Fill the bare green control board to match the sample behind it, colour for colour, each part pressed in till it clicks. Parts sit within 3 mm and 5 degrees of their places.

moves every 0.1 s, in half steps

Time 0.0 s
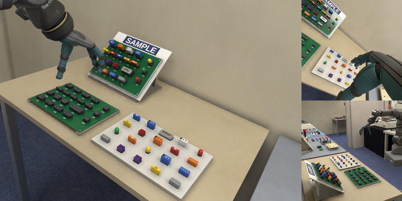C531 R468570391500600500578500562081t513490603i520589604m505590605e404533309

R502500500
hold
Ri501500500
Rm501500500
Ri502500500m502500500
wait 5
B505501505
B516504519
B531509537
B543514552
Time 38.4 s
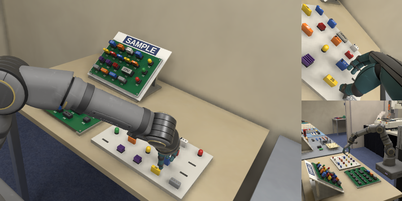C531 R532632384500600501559500581034t512516604i520563605m505562605e443562353

R558514427
R539512451
R523508473
hold
hold
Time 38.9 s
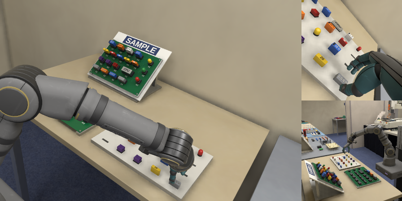C531 R538634375500600501559499581034t512516604i520563605m505562605e450565353

hold
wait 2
R500500502500502500500
R500508502t500506500i500496500m500495500
R500524502498502500500
R500534502i500496500m500495500
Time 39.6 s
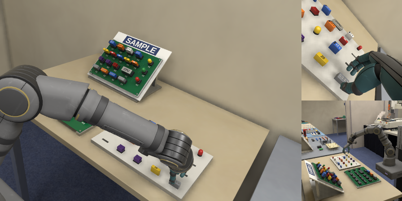C531 R538636375500600500559500580026t513521604i520559605m505558605e450565353

R500536502t500505500i500496500m500495500e508508510
R500528502t500504500i500496500m500495500
Rt500504500i500496500m500495500
Rt500504500i500496500m500495500
R500502500t500504500i500496500m500495500
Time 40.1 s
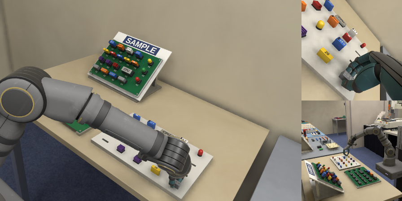C531 R538640376500600500559500580014t513526605i520554605m505551605e451566354

Rt500504500i500496500m500495500
Rt500499500i500496500m500500499
R500494500m500500499
R500484500t500508498i499498499m500495498
R494470510t501516495i499496498m499492497
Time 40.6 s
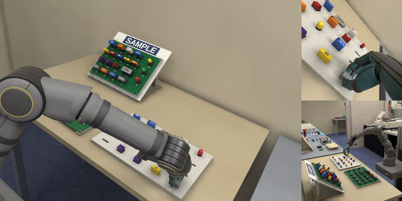C531 R538639375500600500559500580011t513527605i520550605m506550605e451566354

R479454530t502522492i498494497m499490496
R459450555t502520493i498493498
R436454579t502518493
R422464596i499492497
R412472606i499491497
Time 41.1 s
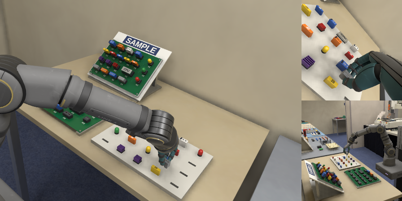C531 R528630388500600500560500580009t513529604i519551605m505550605e442562354

R408480608
R404484608500500500500
R400488606
R396490602500502500500
R392494598
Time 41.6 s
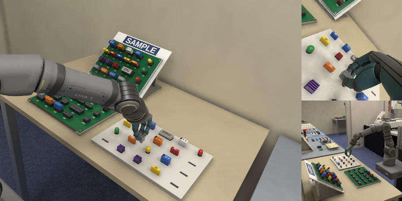C531 R508628409500600499560500580009t513529604i520551605m505550605e430558350

R388496593
R384498587t500517494m500489495
R380498583
R376500577
R374502571
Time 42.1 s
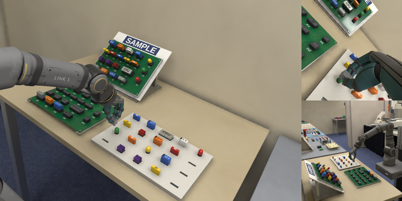C531 R484627427501600499560500580009t513528604i519550605m506549605e424557346

R372506567
R371508563502502502500
R369510559
R367512557
R375518551
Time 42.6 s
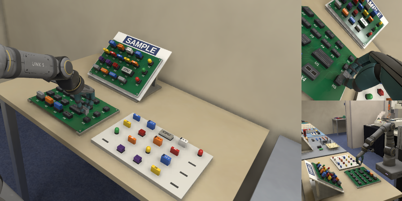C531 R458629439500600500561500579009t513528604i519550605m507549605e421557346

R391524542
R419524530t501518493i499493497
R452524519
R478518509
hold
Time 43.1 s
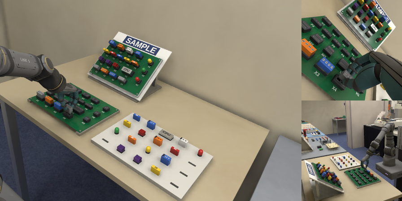C531 R445634444500600500561500579009t513529604i520550605m507549605e420557349

hold
hold
hold
R500500498498494498500
R498500496496488496500
R498500494
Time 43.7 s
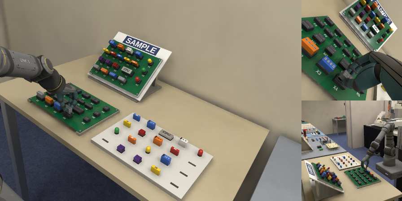C531 R445634444501600499558500581009t513529604i520550605m507549605e420557350

R500502496498492498500
R502504498
R502508500i499494498m498489495
R502514500
R502520500
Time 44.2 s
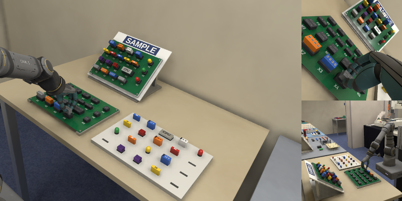C531 R445635443502600499556500583009t512529604i520550605m505550605e420557349

R502524500
R502528498
R502526498
hold
R502504498
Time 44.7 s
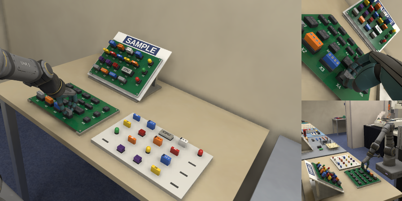C531 R445637443502600499556499583009t512529604i519550604m505549605e421557350

R502496500
R502494500
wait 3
R502500500t501513496i500495499m499491496
Rt500505499i500498500m500497499
Rt500499500i500501500m500501500
R502498498t500499500
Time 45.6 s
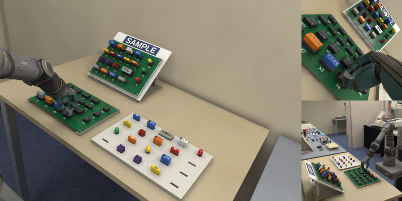C531 R445637443502600499556500583012t512527605i520551605m505551606e421557350

R502486498t500499500i500502500m500502500
R508474496t500498500i500503500m500502500
R536464487t500494500i500506500m500507500
R567464476500502500500t500489500i500512500m500512500
R599470460t500489500m500511500
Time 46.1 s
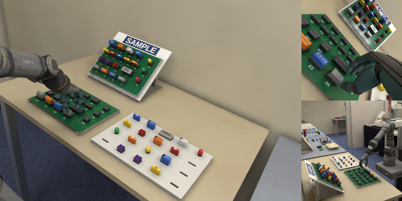C531 R451632441502600499557500582029t512519605i520561605m505560606e420557347

R615478451500502502500i500506500
R625486439
R626494431502502500500
R622498421502504500500t501500500
R618502413
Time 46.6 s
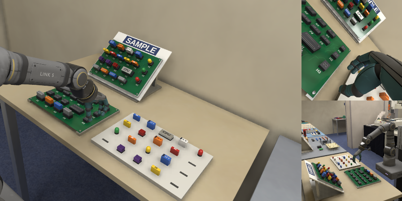C531 R474630428501600499558500581038t512514605i520564605m505565606e421557343

R610506406
R602510402500502500500
R590512404500502500500
R576516412500502500500
R558516433
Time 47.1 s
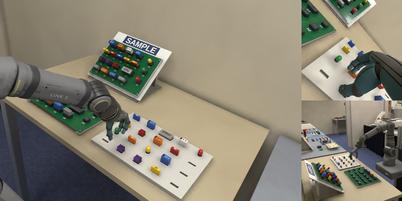C531 R493632410500600500559500581038t513514605i520564605m505565606e423557341

R539516455
R521512476
R510508488
hold
hold
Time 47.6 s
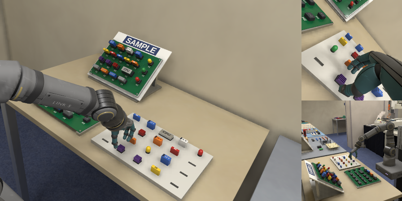C531 R496634405500600500559500580038t513514605i520564605m505565606e423557341

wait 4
R500500502
hold
hold
R500500502
hold
hold
hold
R502516500t500505500i500495500m500494500
R504530500
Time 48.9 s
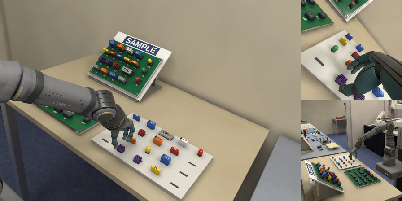C531 R496635405500600500559500580033t513516605i520562605m505562606e424557342

R504538500t500505500i500495500m500494500
R502534500t500505500i500495500m500494500
R502522500t500504500i500496500m500494500
Rt500505500i500495500m500494500
Rt500505500i500495500m500494499
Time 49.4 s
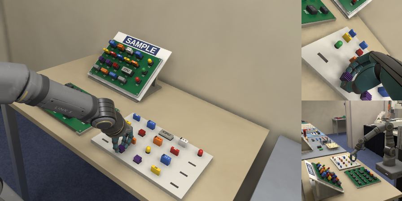C531 R497640405500600500559500581019t513523605i520555605m505553606e425557344

Rt500505500i500495500m500494500
Rt500505500i500495500m500494500
Rt499500500i500495500m500500499
R500490500t500505498i500498499m500497498
R498478504t501512496i499496498m500493496
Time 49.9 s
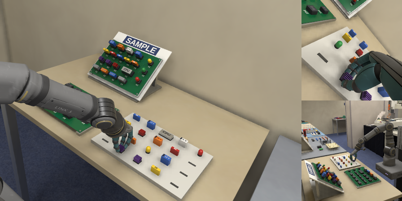C531 R497639405500600500559500581013t513525605i520551605m505551605e425557344

R486464522t502520493i498493497m499490496
R467456543t502520493i498492497m499490496
R446456571
R430462590
R420470604502498500500i499491497
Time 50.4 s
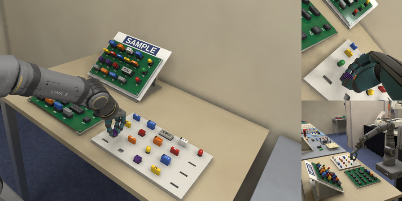C531 R488631417500600499559500581011t513527604i519551605m505550605e423557342

R411478610
R407484610
R405488610
R402490606
R398492604
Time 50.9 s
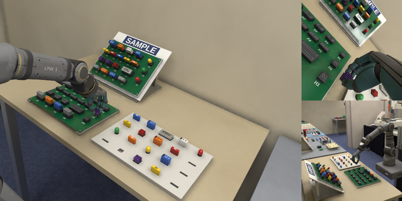C531 R470629438501600500559500581011t513527604i520551605m505550606e423557348

R396494600
R394496598502500500500
R390498594
R388500589
R384504585
